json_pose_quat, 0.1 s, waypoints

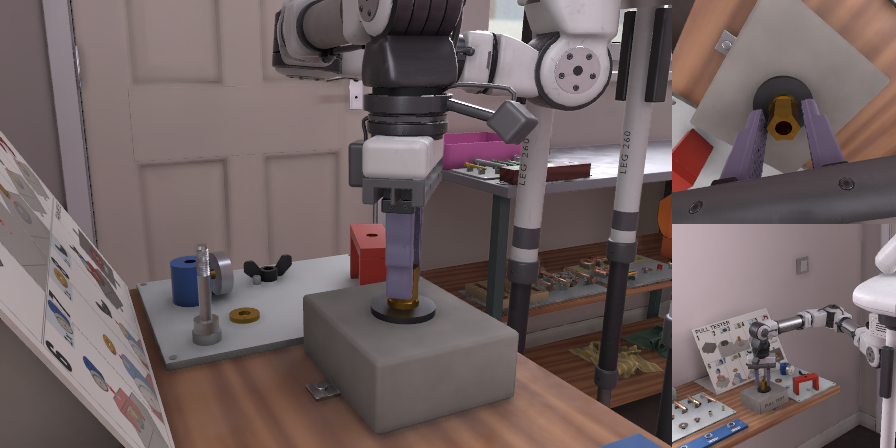R 657 222 85, -1 0 -100, 70 71 0, 31. Camera 934 616 256, -46 -85 -25, -88 47 0
{"arm": {"position": [0.657, 0.222, 0.085], "rotation": [0.003, -0.379, -0.925, 0.001], "gripper": 0.031}}

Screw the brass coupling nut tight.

{"arm": {"position": [0.658, 0.221, 0.085], "rotation": [0.002, -0.140, -0.990, 0.002]}}
